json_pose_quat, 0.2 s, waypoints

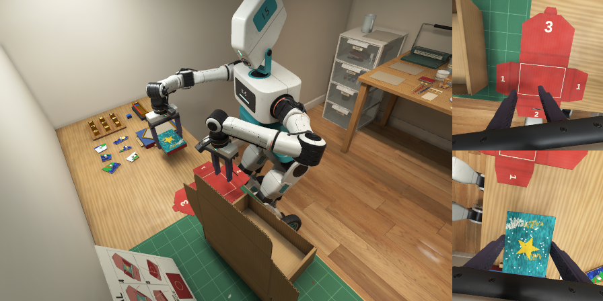R 529 -5 946, 0 0 -100, 98 22 0, 100. L 388 294 937, -1 0 -100, 45 -89 -1, 50. Base. Camera 610 958 1683, -26 -70 -66, -92 40 -7
{"right": {"position": [0.529, -0.005, 0.946], "rotation": [0.001, 0.624, 0.782, 0.000], "gripper": 0.100}, "left": {"position": [0.388, 0.294, 0.937], "rotation": [0.003, -0.973, -0.231, 0.002], "gripper": 0.050}, "base": [0.000, 0.000, 0.000]}

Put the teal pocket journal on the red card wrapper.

{"right": {"gripper": 0.090}, "left": {"position": [0.393, 0.288, 0.898], "rotation": [0.001, -0.973, -0.231, 0.001]}}
